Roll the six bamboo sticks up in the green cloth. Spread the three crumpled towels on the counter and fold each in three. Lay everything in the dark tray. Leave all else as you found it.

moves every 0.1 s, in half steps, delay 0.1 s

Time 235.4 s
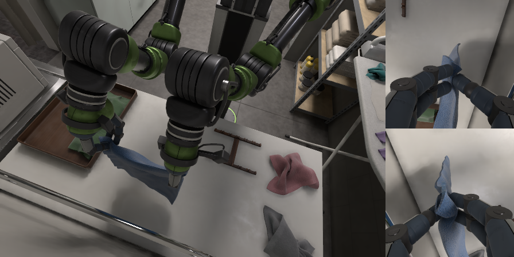C560 R461608299500600500548500588003t500488646i512507647m488509647e486608379 L504608284501600500474500403000t500512645i512495647m488496647e555600356

R503550505 L503550505
R505562511 L506564513
R510568522 L510568524
R515560540 L516560545
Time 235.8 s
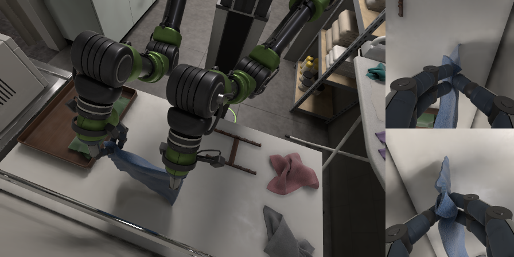C560 R461618301500600500548500588003t500488646i512507647m488509647e487614383 L504618286500600500474500403000t500512645i512495647m488496647e557607359

R521548555 L523548562
R523540564 L527540571
R524540566 L527542571
R523546562 L526546568
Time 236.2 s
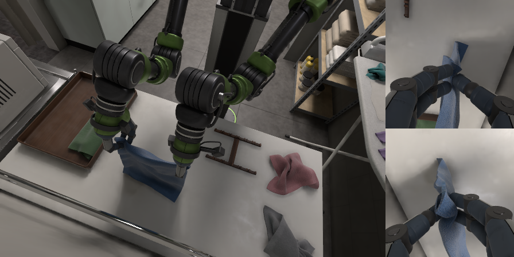C560 R464626311500600499548501588003t500488646i512507647m488509647e490625392 L508626297500600500474500403000t500512645i512495647m488496647e561619367

R522552558 L523552564
R521556556 L522556560
R521558556 L522558560
R522558558502502499500 L522560560
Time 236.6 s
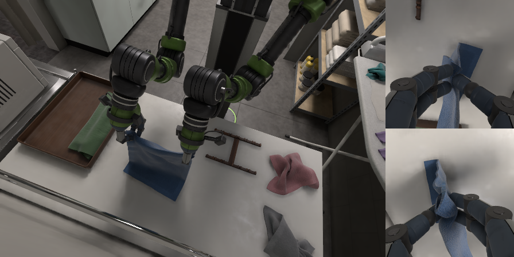C560 R468636320500600499548501588003t500488646i512507647m488509647e493634402 L512636307500600500474500403000t500512645i512495647m488496647e566629376

R520558559 L522560558
R519558557 L522560558
R519558557 L522558558
R521560556502500499500 L522558558
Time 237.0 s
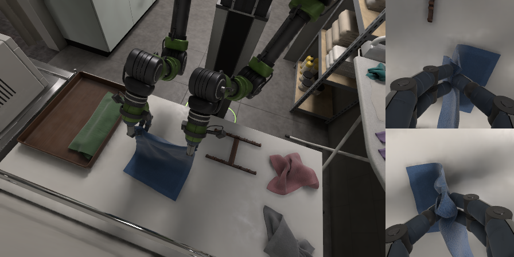C560 R472648332500600500549500587003t500488646i512507647m488509647e496642414 L516648319500600500474500403000t500512645i512495647m488496647e573638385

R521560556 L522558558502500499500
R521560555504500499500 L522560558504500499500
R519560557506500498500 L521560556506500498500
R519560557507500496500 L521560556508500498500
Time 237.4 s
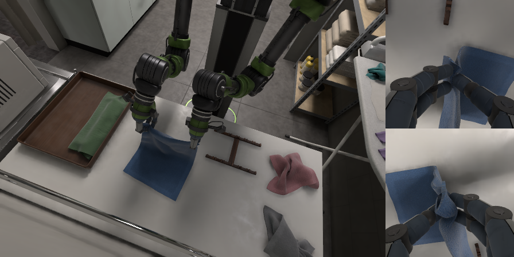C560 R475659342501600502549497587003t500488646i512507647m488509647e499648426 L520659329501600502474502403000t500512645i512495647m488496647e580644394

R519558557507500496500 L521560556508500498500
R521556556507500496500 L520558559510500497500
R522556558509500496500 L522556560510500497500
R523552562509500496500 L523552562512500497500
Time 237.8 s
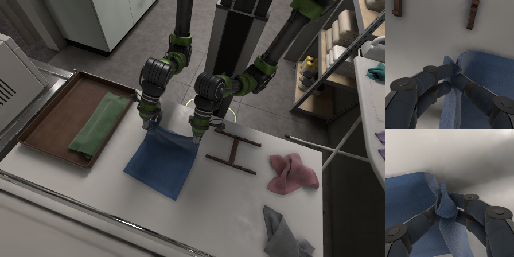C560 R479669352504600507548492587003t500488646i512507647m488509647e502651437 L523669339503600508474508404000t500512645i512495647m488496647e586648401

R524548566511500493500 L524550566512500497500
R524546568511500493500 L524546568512500497500
R524542568511500493500 L525542570512500497500
R524538566511500495500 L524536566514500496500
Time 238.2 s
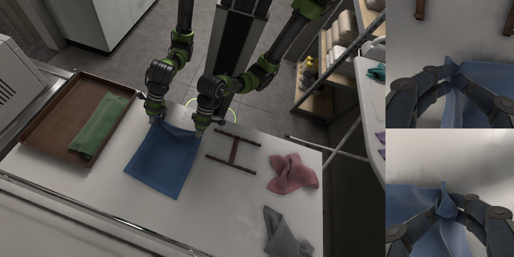C560 R482677362507599513548485587003t500488646i512507648m488509647e504653448 L527677350504599514475514404000t500512645i512495648m488496647e593651408

R523532562513500494500 L523532562514500496500
R519526555511500495500 L520526553512500497500
R516518543509500496500 L518520545510500497500
R511512532507500496500 L511512532508500500500
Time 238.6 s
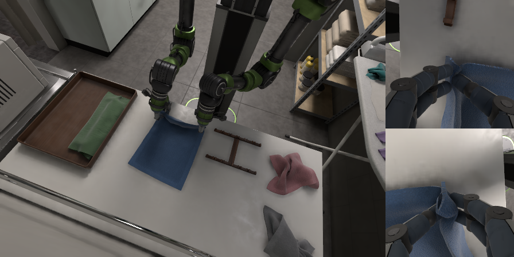C560 R486682372510598519547478585003t500488646i512508648m488509647e506653456 L530682360506598521475521406000t500512645i512495648m488496647e598652412

R508508523 L508508523t500487494
R506506513 L505506511
R503506505498500501500 L503506505498500501500
R500508500495500503500 L501510502494500502500
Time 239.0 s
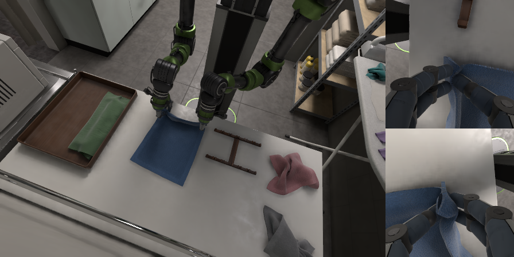C560 R487683375511597521547476585003t500488646i512508648m488509647e506653458 L531683362506597523475523406000t500512645i512495648m488496647e600652413

R500512500491500504500 L500514500490500503500
R500516500487500507500 L499516498486500504500
R501518498484500508500 L499518498483500505500
R501518496482500509500 L499518498481500505500
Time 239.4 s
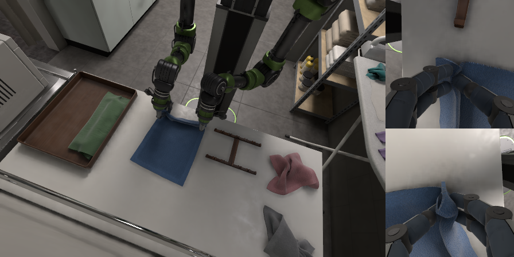C560 R486686374507599513548485587003t500488646i512507648m488509647e507653463 L531687362504599514475515404000t500512645i512495647m488496647e602653415

R499518498482500509500 L501518498481500505500
R499514498484500508500 L501514498483500505500
R500512500487500507500 L502512499485500504500
R502510499491500506500 L500508500488500503500
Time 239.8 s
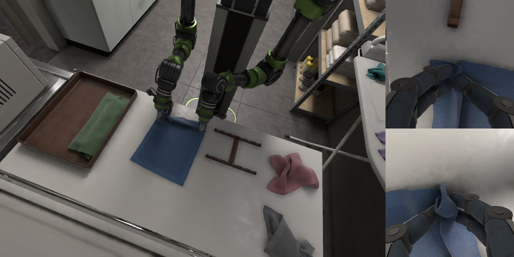C560 R486688373503600504548495588003t500488646i512507647m488509647e508652469 L531689361502600505474505403000t500512645i512495647m488496647e606653418

R500508500495502503500 L500506500
hold
R501504502498500501500
L500504500500500500500
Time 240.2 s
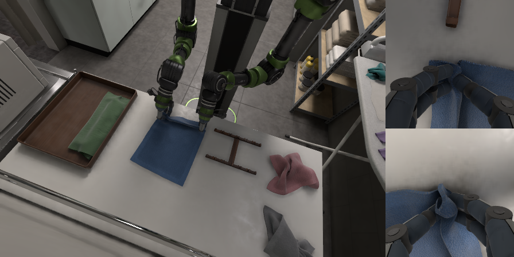C560 R486689373501600502548498587003t500488646i512507647m488509647e508652470 L531689361501600502474502403000t500512645i512496647m488496647e607653419

hold
hold
R501504504t500512494i500492496m500492496 L503504503t500490495i500508495m500507496
R503504505t500495499i500509500m500508500 L503502505t500502499i500494499m500493500
R504504507t500476500i500526500m500527500 L504502507t500516501i500478500m500478501
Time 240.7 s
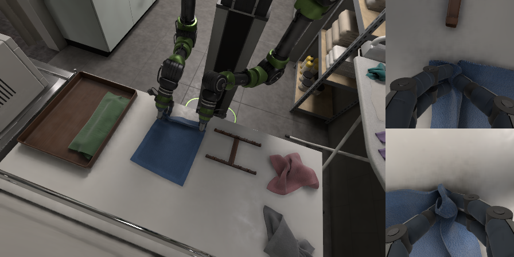C560 R486689373501600501548499588007t500486645i512510646m488512647e508652471 L531689361500600501474501403002t500513644i512493646m488494646e608653419

R504502509t500470500i500533500m500528500 L504502509t500521501i500476500m500475501
R505500511t500469499i500530499m500532498 L503502510t500523501i500476500m500475500
R505500511t500476498i500517499m500525498 L504502509t500519500i500482499m500481499
R504500509t500484498m500519498 L504502509t500515500i500490500m500485499
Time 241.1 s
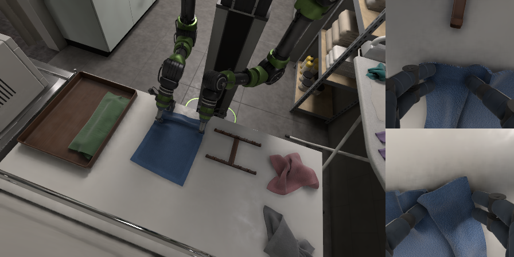C560 R487689375501600501548499588069t500455645i512540647m488542646e508652473 L531689362500600501474501403045t500532645i512470646m488469647e609653420

R502500508i500502500m500503500 L504502509i500497500m500493499
R502498508t500499500i500499500 L504502509i500502500m500501500
R503498510t500511501i500494500m500491501 L504502509t500502500m500505500
R504498509t500518501i500490500m500489501 L504502509t500500501i500502500
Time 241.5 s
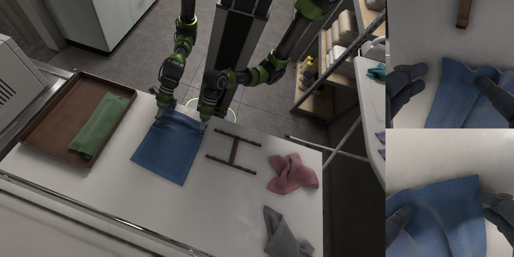C560 R487689376501600501548498588072t500453645i512539646m488545646e509651474 L532689364500600501474501403058t500541645i512467646m488465646e610653420

R504500509t500518500i500490499m500488500 L504502509t500497500
R504500509t500514499i500490499m500489499 L504500509t500495500
R504500509t500509499i500492499m500491499 L504500509t500494500
R504498509t500505500i500494500m500494500 L504500509t500494500
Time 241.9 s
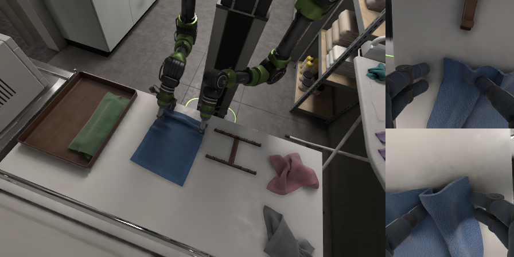C560 R488690378501600501548498588044t500469644i512528646m488532646e509651476 L532689365500600501474501403053t500537645i512468646m488467646e611653421

R504498509i500496500 L503500510t500494500
R503498510 L503502512
R503498510i500498500m500498500 L503502512t500496500
R503498510 L504500509t500497501
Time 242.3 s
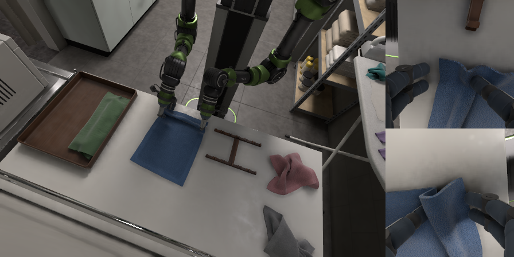C560 R488689379501600501548498588040t500471645i512526646m488530646e509651477 L532689366500600501474501403049t500533645i512468646m488467646e611653421

R504500509t500499501i500499501 L504500509
R504500509 L504500509
R504500509 L504502507
R504498509 L503502505
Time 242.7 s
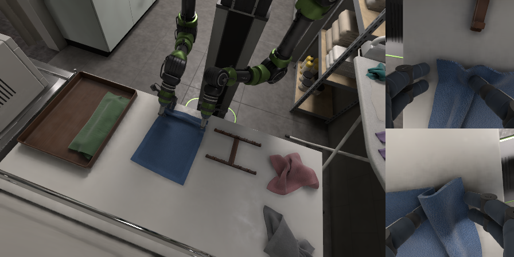C560 R489689380501600501548498588040t500469645i512525647m488529646e509650479 L533689368500600501474501403047t500532646i512468646m488467646e612653422

R504498509t500501500 Lt500499500
R503500510 Lt500500499
R503500510 Lt500501500
hold
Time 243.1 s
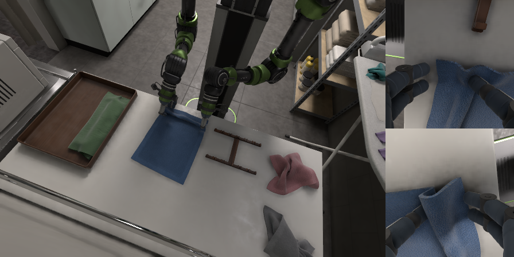C560 R489689382501600501548498588040t500470645i512525647m488529646e509650480 L533689368500600501474501403047t500532645i512468646m488467646e612653422

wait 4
Lt500501500
R500500500
hold
hold
R500494500498500501500 L501498502498500501500t500501500
R499488498495500503500 L501492502494500502500
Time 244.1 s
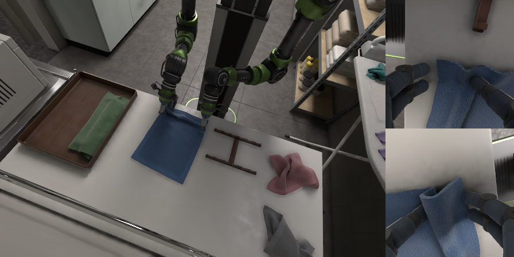C560 R489689382501600501548498588039t500470645i512525647m488529646e509650480 L533689368500600501474501403048t500533645i512468646m488467646e612653422

R497476495491500504500 L500484500488500503500
R494468493486500508500t500497500i500507500m500502501 L499476498483500505500t500501500
R492462492480500511500t500489500i500515500m500511501 L499472496479500506500
R491464490478500512500t500487500i500517500m500513500 L497474495477500506500
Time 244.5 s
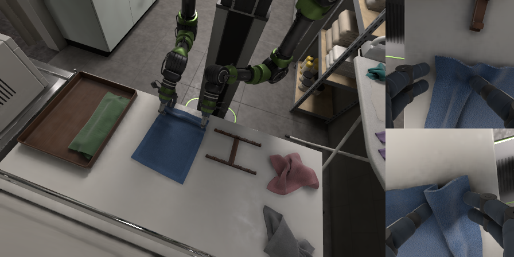C560 R488684380497600493548507587046t500468645i512530647m488531647e509649483 L533686367498600492474492404049t500534645i512468646m488467646e615653423

R489472489476500512500i500512500m500511500 L496480493477500506500t500499500
R488480485474500513500 L496488491477500506500
R488486485475500515500m500502500 L494494487477500506500
R488490485477500514500 L494496485479500506500
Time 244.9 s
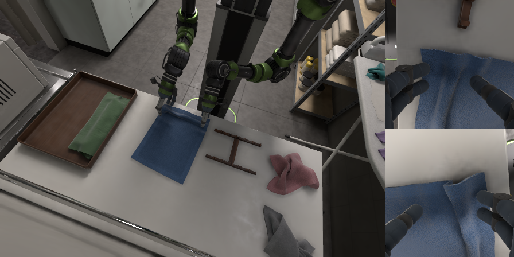C560 R486680377489597479547524585067t500458645i512541647m488542647e509648488 L532683365495597478475477406048t500533645i512468646m488467646e618653423

R489494489482500511500 L494498487483500505500
R492498492487500507500 L495498489488500503500
R497502497493500504500 L498502494
R500506500 L499504498
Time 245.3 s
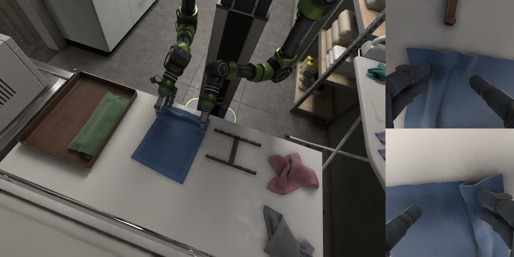C560 R484680375484594471545534583067t500457645i512541647m488542647e509647491 L531683363493595470476469408048t500533645i512468646m488467646e619653424

R502512506 L502506499
R502516508 L500508500
R503520510 L500510500
R503520512 L500512500
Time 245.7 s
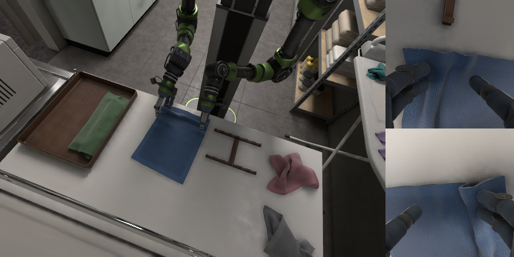C560 R484682376483594470545534582067t500457645i512541647m488542647e509646493 L530685362493595470476469408048t500533645i512468646m488467646e619653424

R504518514 L502512501
R506516515 L503512503
R506514513 L503510505
R504508509 L502506506
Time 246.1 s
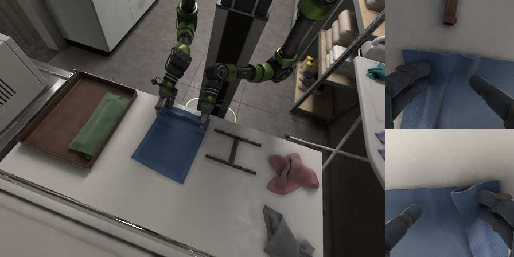C560 R484685378483594470545534582067t500457645i512541647m488542647e509645495 L531687363493595470476469408048t500533645i512468646m488467646e620653424

R504504507 L502504506
R504500509 L503502505
R506500515i500501500 L504500509m500501501
R507500519 L507500513
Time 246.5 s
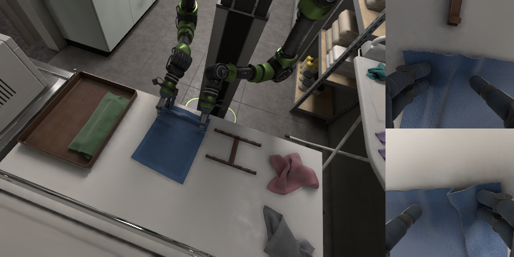C560 R485686380484594470545534582067t500457645i512541647m488542647e509644497 L531687364493595470476469408047t500533645i512469646m488468646e620652424

R508500523 L508500514
R510500522 L508500514i500499501
R510500522m500501500 L506500515
R509500520 L506500515i500498501m500499500
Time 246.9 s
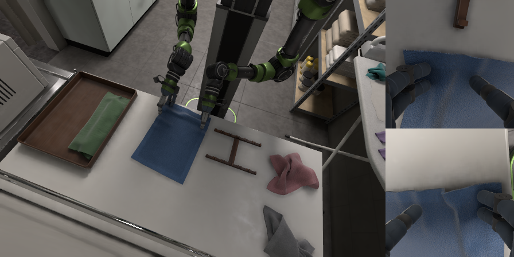C560 R486686383483594470545534582067t500457645i512541647m488541647e508642501 L532687366493595470476469408047t500533645i512469647m488469647e622652424

R508500516i500502500 L505500511m500498500
R506500513 L504500507i500498500
L503500505
Li500498500
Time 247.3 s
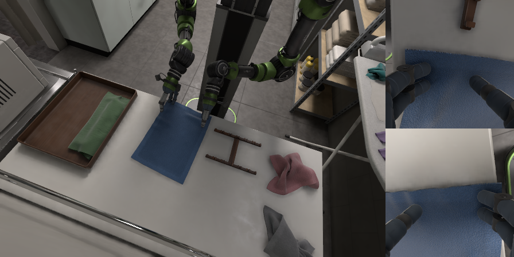C560 R488686386484594470545534582067t500457645i512542647m488542647e507641503 L533687367493595470476469408047t500533645i512469647m488468647e623652424

hold
R501500502 Li500498500
hold
R501498502t500504500i500496500m500496500 L502498499t500499500i500500499m500501500
R502488499t500507500i500493500m500494500 L501490498i500500501
R501476496503500497500i500495500m500495500 L498478494504500499500i500500501
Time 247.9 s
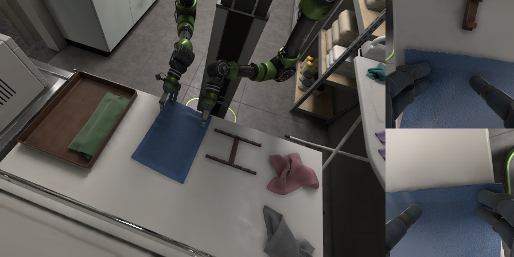C560 R488686386484594470545534582062t500460645i512540647m488539647e507641503 L533687368493595470476469408047t500532645i512468646m488468647e623652424

R495460483509500494500t500503500 L493458481510502497500
R486450464514500492500t500505500i500495500m500495500 L486446464515502496500i500501500
R474454441518500491500m500495500 L475448438517502495500
R465464420520500491500i500495500m500495500 L463460415517504495500
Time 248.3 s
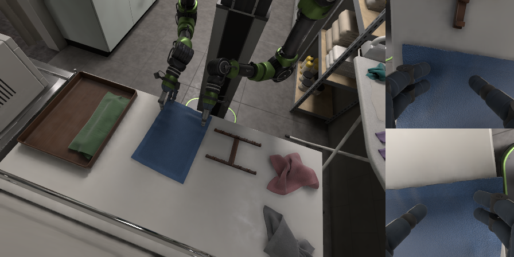C560 R486679383487596476546528584053t500465645i512535647m488535647e509646493 L531680364494597476474475407046t500532645i512468647m488469647e615653423

R458476410518500489500t500506499i500496499m500495499 L457474400517504495500
R456482404518500489500t500514497i500489498m500489498 L454480394515504496500
R456486404516500492500t500500501i500499500m500499500 L455484394514504496500
R456490404514500492500t500496501 L456488396512506497500
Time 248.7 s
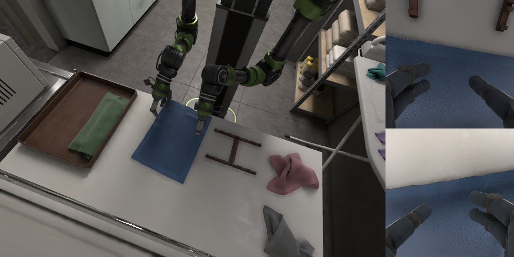C560 R479675367493599487548515587036t500474644i512528646m488527646e508653465 L524676347496599487472487405046t500532645i512469647m488469647e597652412

R458496402513500493500 L460494395512506497500
R459502399511500495500 L460502395512506497500
R460508397511500495500t500499500 L462510394510508497500
R460516397509500496500 L462516396510508497500
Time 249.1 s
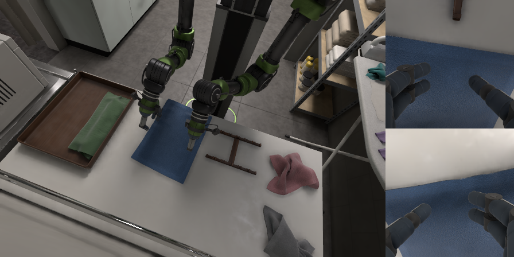C560 R471675349497600495548505587045t500468646i512531646m488530646e502652442 L516675328499600495468495405046t500532645i512469647m488469647e584647398

R462522402507500496500 L466522401508508498500
R468528411505500497500 L468528409508506498500
R475534428503500497500 L475536428
R481542445 L482542447502502499500
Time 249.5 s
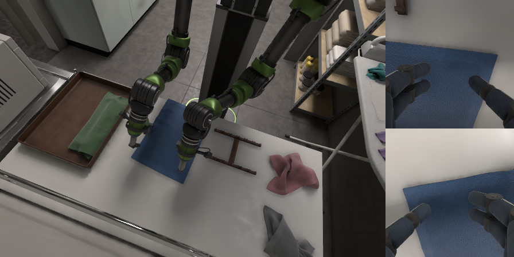C560 R465680332500600501548499588045t500468646i512531646m488530646e496647425 L510680310501600501464501407046t500532645i512469647m488469647e575639385

R487544466500500500500 L489544468
R493542481 L495542483
R498532494 L498532494
R501522498 L499522498
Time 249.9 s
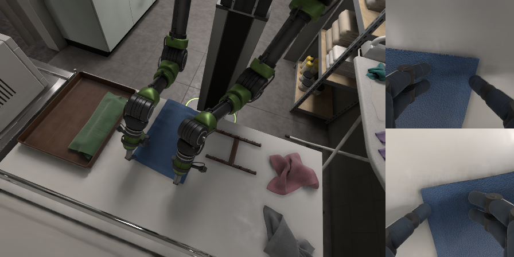C560 R462688325501600502548498588045t500468646i512531646m488530646e495646422 L508688304501600502463502407046t500532645i512469647m488469647e574637382

hold
R502504501 L501504502
hold
hold
